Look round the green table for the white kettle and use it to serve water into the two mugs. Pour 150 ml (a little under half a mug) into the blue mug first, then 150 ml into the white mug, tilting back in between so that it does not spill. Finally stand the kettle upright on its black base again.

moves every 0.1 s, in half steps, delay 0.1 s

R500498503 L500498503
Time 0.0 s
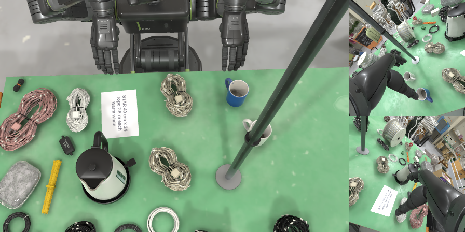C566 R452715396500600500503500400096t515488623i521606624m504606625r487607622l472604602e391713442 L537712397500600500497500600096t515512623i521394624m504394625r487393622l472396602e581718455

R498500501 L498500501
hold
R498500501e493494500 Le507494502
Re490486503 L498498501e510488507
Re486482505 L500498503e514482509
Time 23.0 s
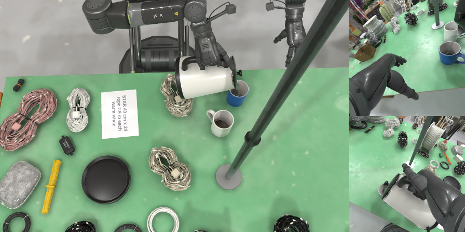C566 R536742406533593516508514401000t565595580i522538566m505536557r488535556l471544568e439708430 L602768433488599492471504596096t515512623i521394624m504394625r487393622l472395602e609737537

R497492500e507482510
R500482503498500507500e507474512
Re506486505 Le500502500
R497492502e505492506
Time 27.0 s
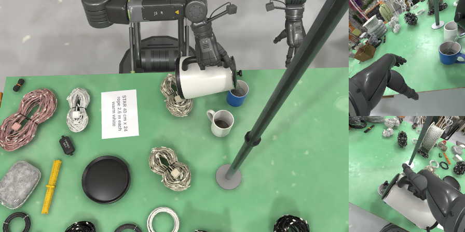C566 R535742406535592516507514401000t565595580i522538566m505536557r488535556l471544568e439703432 L602768433488599492471504596096t515512623i521394624m504394625r487393622l472395602e609738537

R471474504499500486500e451494494
R478478504499500488500e462496498
R484482505500500493500e474500499
R491486504e487496499
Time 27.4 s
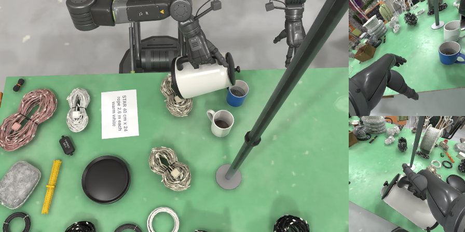C566 R531739406547587515509512401000t565595580i522538566m505536557r488535556l471544568e427704430 L602768433488599492471504596096t515512623i521394624m504394625r487393622l472395602e609738537

Re497492502
Re502492503
Rr500501497e501492502
R494490502500502503500e502492503
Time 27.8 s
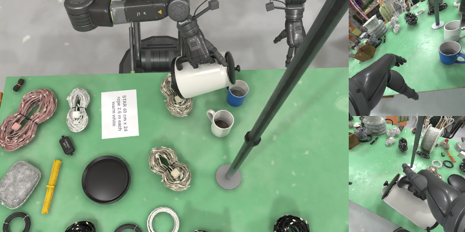C566 R531738407548586515509513401000t565595580i522538566m505536557r488535556l471544568e426704429 L602768433488599492471504596096t515512623i521394624m504394625r487393622l472395602e609738537

Re501492502
Re504492502
Re501492502 L497496500
R492486503500500500500e494496502 L496496495
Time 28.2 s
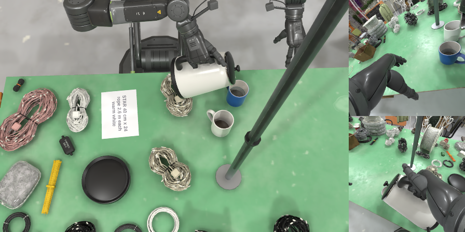C566 R530738406549586515508513401000t565595580i522538566m505536557r488535556l471544568e425704429 L602768433488599492471504596096t515512623i521394624m504394625r487393622l472395602e609738537

R484480502498500494500e478496501 L492496486500502500500
R472474496498502487500e460502499 L487496472500504500500
R462474485498506484500e450506499 L483494460500506500500
R454474471498510484500e448508500 L482494451500508500500
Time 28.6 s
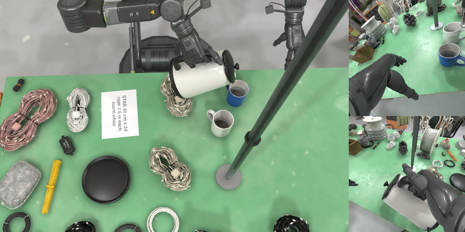C566 R528736406557581514508511401000t565595580i522538566m505536557r488535556l471544568e420705429 L600768428487599493473504596096t515512623i521394624m504394625r487393622l472395602e610737533

R452478461499512488500e454510501 L480496448500508500500
R452482451499512496500e462506503 L478496446499508498500
R454488444498514501500e474498504 L480496445497508500500
R457492437499516508500e492494503 L480494445497508500500
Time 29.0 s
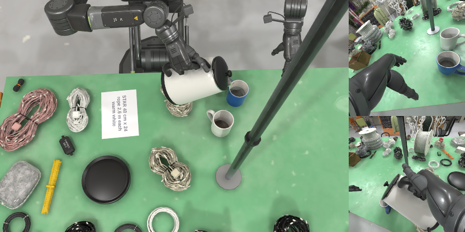C566 R518733396565575509501511401000t565595580i522538566m505536557r488535555l471544568e410708429 L596768417487599494479504598096t515512623i521394624m504394625r487393622l472395602e613732522

R466494440501514514500l500500499e510486503 L480492448500508500500
R477504448503512520500e526486501 L480496448500508500500
R488506457505508524500e536486501 L480496445500508500500
R500504473503504525500e546484501 L480494445497508500500
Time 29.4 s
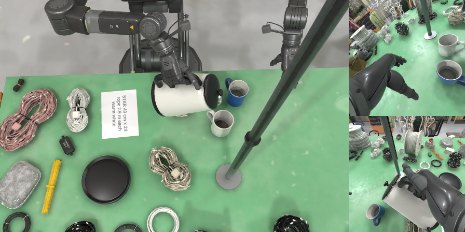C566 R513735383559581504490512401000t565595580i522538566m505536557r488535555l471544568e410708429 L593767405487599495485503599096t515512623i521394624m504394625r487393622l472395602e614728510

R508506487503502525500e551484502 L478494449497506500500
R514506495502502523500e552486504 L480492455497506500500
R516506498504500522500e554488506 L484494465499506498500
R513508498504500522500e549492506 L490496475
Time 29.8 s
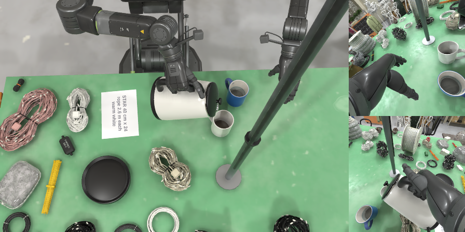C566 R515739379547588505488513402000t565595580i522538566m505536557r488535555l471544568e419706429 L589767394486599494490504599096t515512623i521394624m504394625r487393622l472395602e613725498

R510504497503500518500e544492505 L492496486500502500500e493496480
R506500501502500513500i500501496e532494506
R502488503500500510500
hold
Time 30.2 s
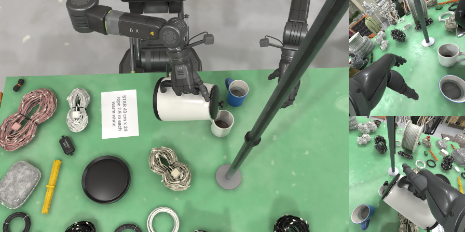C566 R517741378540591507487513402000t565595580i522538566m505536557r488535555l471544568e427705429 L588766390486599495491504600096t515512623i521394624m504394625r487393622l472395602e612724494

R497492502
hold
hold
R501494502503500510500
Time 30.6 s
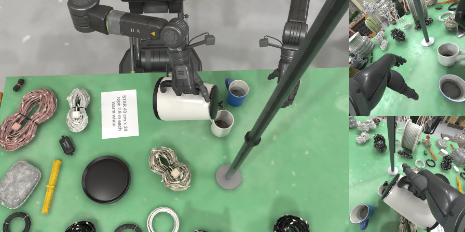C566 R517741378539592507487514402000t565595580i522538566m505536557r488535555l471544568e428705429 L588767391486599495491504600096t515512623i521394624m504394625r487393622l472395602e612724494

R507496502502500513500
R511498502502500516500
R511500502502500516500
R511500502502500516500
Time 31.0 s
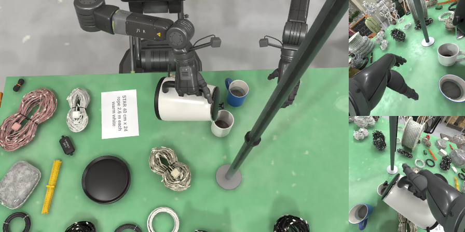C566 R520743378534594509486514402000t566595580i522538566m505536557r488535555l471544568e433705430 L588767391486599495491504600096t515512623i521394624m504394625r487393622l472395602e612724494

R508498501502502513500
R507496502502502513500i500500497l500500498
R504494502
R502492503
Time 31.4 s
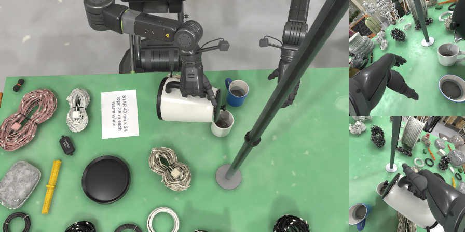C566 R522745378528595510484515402000t566595580i522538566m505536557r488535555l471544568e440705431 L588767391486599495491504600096t515512623i521394624m504394625r487393622l472395602e612724494

R498492504500500507500
hold
Ri500501496
hold
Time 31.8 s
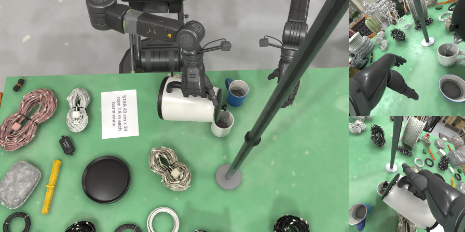C566 R523745378527596510484515402000t566595580i522537565m505536557r488535555l471544568e441705432 L588767391486599495491504600096t515512623i521394624m504394625r487393622l472395602e612724494

hold
R497492502500500507500
R500494503501500509500
R500494503501500509500
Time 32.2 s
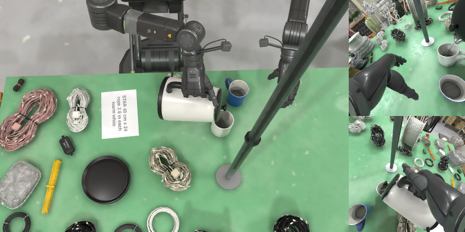C566 R523745377527596510484515402000t566595580i522538565m505536557r488535555l471543568e442705432 L588767391486599495491504600096t515512623i521394624m504394625r487393622l472395602e612724494

R500494503
R498494504500500507500
R498492504
R497492502500500507500
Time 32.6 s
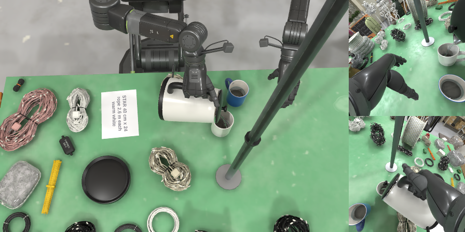C566 R524746377525596511484515402000t566595580i522538565m505536557r488535555l471544568e444706432 L588767391486599495491504600096t515512623i521394624m504394625r487393622l472395602e612724494

R497490502500500507500
hold
hold
hold
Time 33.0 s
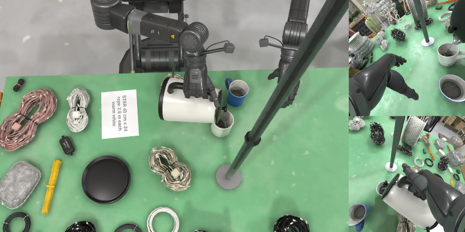C566 R524746377524596511484515402000t566595580i522538565m505536557r488535555l471544568e445706433 L588767391486599495491504600096t515512623i521394624m504394625r487393622l472395602e612724494

R495492504500500507500
R497492502
R496492501500500507500
R496492501500500507500
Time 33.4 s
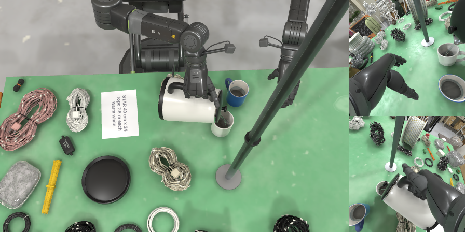C566 R524746377524597511484515402000t566595579i522538565m505536557r488535555l471543568e445706433 L588767391486599495491504600096t515512623i521394624m504394625r487393622l472395602e612724494

R496492501
R496492501500500507500
hold
R494490502
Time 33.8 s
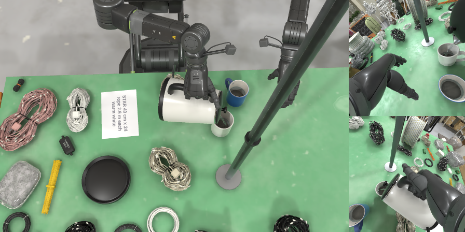C566 R524746376523597511484515402000t566595579i522538565m505536557r488535555l471543568e446706433 L588767391486599495491504600096t515512623i521394624m504394625r487393622l472395602e612724494

R494490502
hold
hold
hold
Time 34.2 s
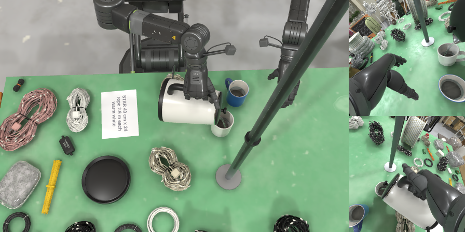C566 R524746376522597511484515402000t566595579i522538565m505536557r488535555l471543568e446706433 L588767391486599495491504600096t515512623i521394624m504394625r487393622l472395602e612724494

hold
hold
R495492506
hold
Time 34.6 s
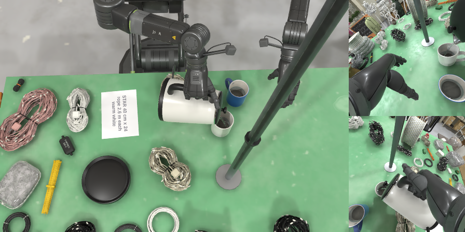C566 R524746376522597511484515402000t566595579i522538565m505536557r488535555l471543568e447706433 L588767391486599495491504600096t515512623i521394624m504394625r487393622l472395602e612724494

hold
hold
R495492504
R497492502500500507500
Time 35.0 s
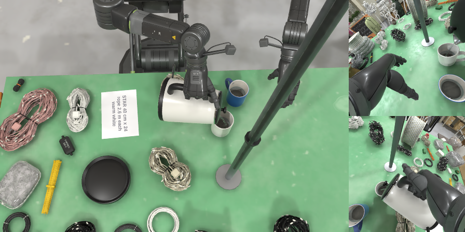C566 R524746376522597511483515402000t566595579i522538565m505536557r488535555l471543568e446706433 L588767391486599495491504600096t515512623i521394624m504394625r487393622l472395602e612724494

R498492504501500509500
hold
R492488506500500503500
R485482506498500497500
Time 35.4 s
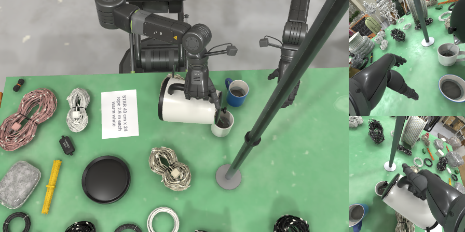C566 R524747376521597512483515403000t566595579i522538565m505536557r488535555l471543568e448706434 L588767391486599495491504600096t515512623i521394624m504394625r487393622l472395602e612724494

R476476508496502491500e453488490
R470472510498502487500e443488490 Le496498498
R470470510497502485500e440490492
R473464510497502485500e442490495 Le497490500
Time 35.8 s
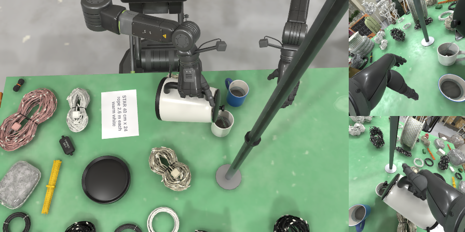C566 R520743377532594509484514402000t566595579i522538565m505536557r488535555l471543568e437705431 L588766390486599495491504600096t515512623i521394624m504394625r487393622l472395602e612725494

R477482512497500490500e456500495
R483478507497500492500e466498500 Le498492501
Re487500499
R495486504501500502500
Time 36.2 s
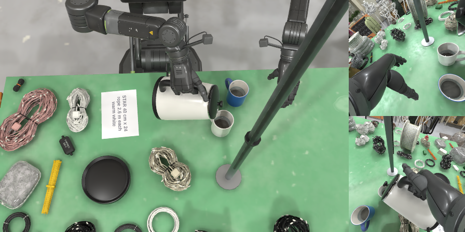C566 R517740378542591505485513402000t566595580i522537565m505536556r488535555l471543568e426705429 L588766391486599495491504600096t515512623i521394624m504394625r487393622l472395602e612725494

hold
hold
hold
hold
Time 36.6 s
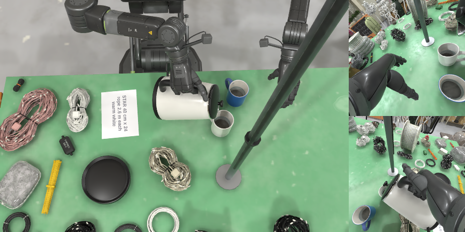C566 R517740378543590506485514402000t566595580i522537565m505536556r488535555l471543568e426705429 L588767391486599495491504600096t515512623i521394624m504394625r487393622l472395602e612724494

R495488504
R496488501
hold
hold
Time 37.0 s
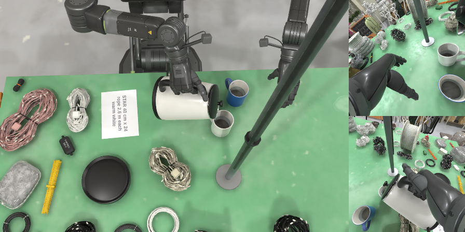C566 R517740378543590506485514402000t566595580i522537565m505536556r488535555l471543568e426705429 L588767391486599495491504600096t515512623i521394624m504394625r487393622l472395602e612724494

hold
R496492505
R494488505500500503500
R489482505499502498500e488496504
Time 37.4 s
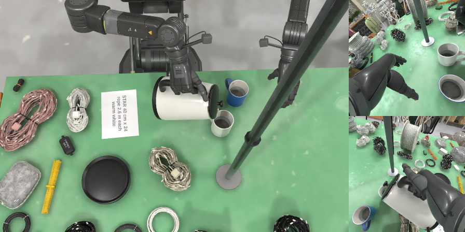C566 R517740378543590506485514402000t566595580i522537565m505536556r488535555l471543568e426705429 L588767391486599495491504600096t515512623i521394624m504394625r487393622l472395602e612724494

R479474505497502492500e468494504
R468464504495504484500e448496503
R456460497494508478500e436498504
R446458490491514474500l500500499e426504507
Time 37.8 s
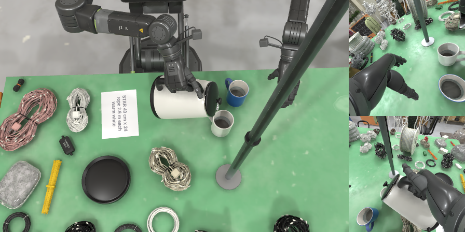C566 R513735378553585502484513402000t566595580i522537565m505536556r488535555l471543568e419705429 L588767391486599495491504600096t515512623i521394624m504394625r487393622l472395602e612724494

R441466486488518474500e429510507
R439474480488520474500r500501497e430518509
R438476476487520475500e434520511 L496498501
R435480475485520476500e439522512 L486498498
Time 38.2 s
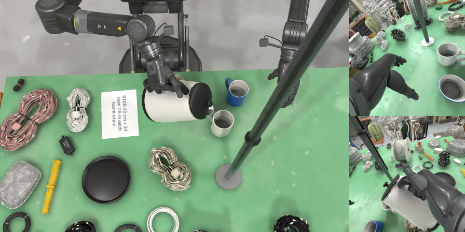C566 R501730373569571487473509404000t566595580i522537565m505536556r488535555l471543567e403708430 L588767391486599495491504600096t515512623i521394624m504394625r487393622l472395602e612724494

R434486477485522476500e441526514 L471498491500500497500
R430490475484524475500e442530515 L451500484501502494500
R427494471484524477500l500500499e449534515 L432502475501502494500
R426496470482524479500e450540517 L419502470501504492500
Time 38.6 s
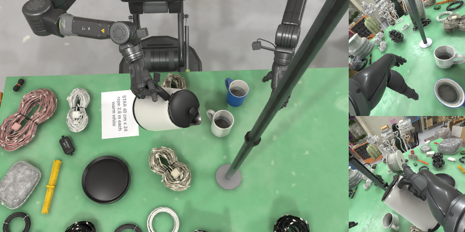C566 R488728367578554468459505409000t566595580i522537565m505536556r488535554l471543567e389714433 L581767388488599496492504600096t515512623i521394624m504394625r487393622l472395602e611722490

R425500468480526480500e459540515 L412504468501504492500
R422504468481526481500l500500499e462544515 L411504466501504492500
R422506468480526483500e465550516 L412504468502502493500
R421510466480526483500e473572514 L416506470502502493500
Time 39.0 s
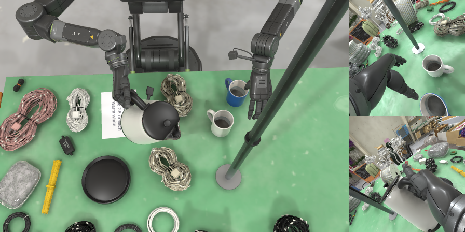C566 R472729358577537448443500418000t565595580i522537565m505536556r488535554l471543567e380723436 L563769380494600497495502600096t515512623i521394624m504394625r487393622l472395602e606718476

R421510466477528482500r500501497l500500499e483594515 L420506472502502493500
R418512466475528483500e493606518 L431510476501502494500
R420514464477528485500e503608520 L444516481501502494500e466506453
R420516464475528486500l500500499e514606522 L459522488
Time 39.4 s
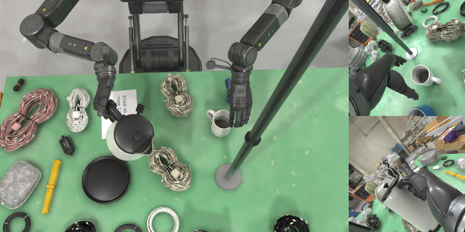C566 R455733349568519429428497430000t565595580i522537565m505536556r488535554l471542567e376741440 L548772374499600499496501600096t515512623i521394624m504394625r487393622l472395602e597716463

R425518465472528486500e525604524 L474526492500502497500
R426520467473526487500e535602524 L488530497
R432526468475524489500l500500499e545598524 L496534501
R444534474479522491500e550586525 L500536503
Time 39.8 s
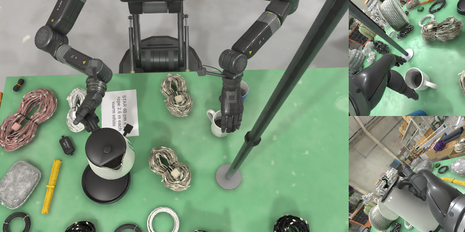C566 R438738340554501416416493446000t565595580i522537565m505536556r488535553l472542566e380762445 L543778372500600500497500600096t515512623i521394624m504394625r487393622l472395602e593718457

R456540480480518493500e555578524 L500536503
R469546488484512495500e556570526 L501536504
R482554493489508495500l500500499e557566528 L501536504
R492560499e558560529 L500530503
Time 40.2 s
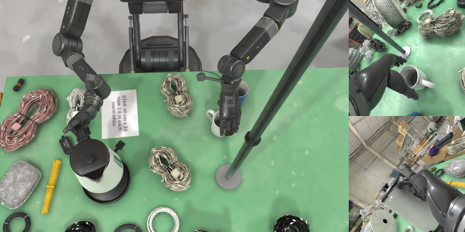C566 R429749336544491411410492456000t565595580i522537565m505536556r488535553l472542566e389779451 L543786372500600500497500600096t515512623i521394624m504394625r487393622l472395602e593722456

R500554503e554548527 L500526503
R501538504 L500514503
R501514504r500502497l500500499 L500506503
R500502503493500498500
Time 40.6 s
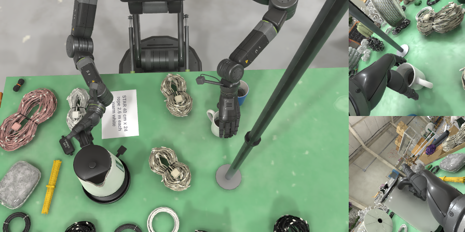C566 R428761335543490411410492457000t565595580i522537565m505536556r488534553l472542566e398788457 L543791372500600500497500600096t515512623i521394624m504394625r487393622l472395602e592724456

R500494503495500496500 L500498503
R500490503495500496500
hold
R501492504496500498500l500500499
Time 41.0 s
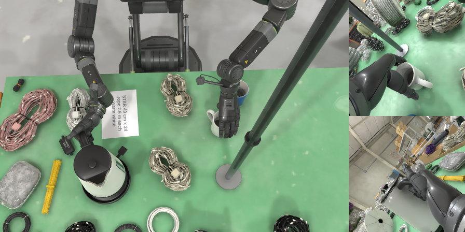C566 R428761335543488411410493457000t565595580i522537565m505536556r488535553l472542566e399789457 L542792372500600500497500600096t515512623i521394624m504394625r487393622l472395602e592724455

hold
R500492503496500498500 Lt500495501i500505501m500506500r500505500l500504502
R500496503494502499500e518508501 Lt500490501i500510501m500511500r500511500l500508504
R498502501494502499500e526512506 Lt500487501i500512501m500513500r500512500l500508504
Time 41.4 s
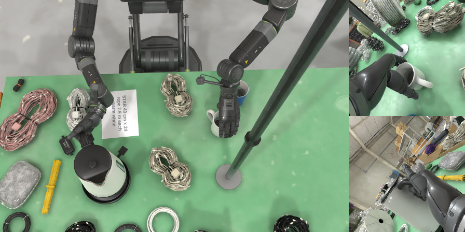C566 R428762335543487411410493457000t565595580i522537565m505536556r488535553l472541565e400789457 L543792372500600500497500600096t515510624i521398625m504397625r487396622l472398603e592724456

R500510503494502499500e529514506 Lt500490500i500509500m500507500r500507500
R500510503e524510505 Lt500489501r500506500l500505502
R500510503 Lt500498500i501500500m500502500r500501500l500505502
R500504503 Lt500496500i500501500m500501500r500506500l500505502
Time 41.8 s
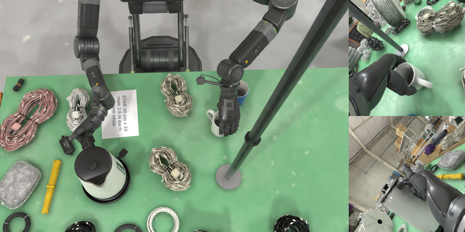C566 R428765335542486410409493459000t565595580i522537565m505536556r488535553l472541565e404792459 L543792372500600500497500600075t515497624i521408625m504406625r487407622l472406607e592724455

R500504503496502498500 Lt500487500i500505500m500503500r500505500l500504502
R500504503 Lt501477499i500511500m500505500
R500500503 Lt501473498i500513500m500507500
R500496503 Lt501479499i500511501m500506500
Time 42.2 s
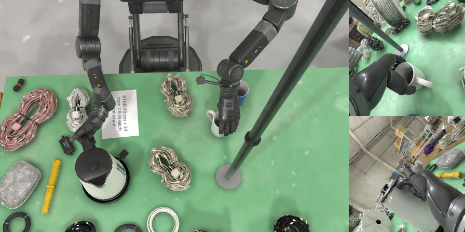C566 R428768335541486410409493459000t565595580i522537565m505536556r488535553l472541565e406793459 L543792372500600500497500600071t515494625i521409625m504407625r487412622l472410609e592724456

Lt500483499i499510500r500502500l500501500
Lt500487499i499508500m500505500
Lt500488500i499507500
Lt500490500i500505500m501504500
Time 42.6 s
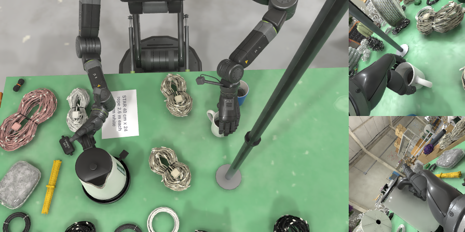C566 R428768335541486410409493459000t565595580i522537565m505536556r488535553l472541565e406793459 L543792372500600500497500600071t515495624i521409625m504408625r487412622l472412609e592724455

R499496506500500500500i500501500m500501501r500501501l500500501 Lt500493500i500504500m501502500r500501500
Ri500508517m500505523r501504522l500505511 Lt500494500i500503500
R499496506500500500500i501529536m500524546r500521543l498519522 L500494503m500502500
R499498506502500499500i501540536m500546550r498542548l497523521 L500488503t500495500r501500500
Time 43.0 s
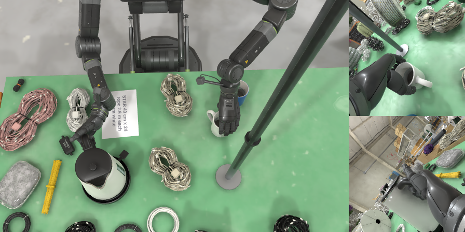C566 R428768335542486410409493459000t565595580i521540575m505536568r489535565l472543572e406793460 L543792372500600500497500600072t515495624i521409625m504407625r487412622l472411609e592724455

R501502504504500499500i502539523m500540532r498539531l497519513 L503482500
R501502504504500499500i501530507m500528511 L507474500498500501500
R502504506506500498500i501512501m500512502r500510502l499506502 L513472498
R503504508509500499500i500500499r500504501 L524472495
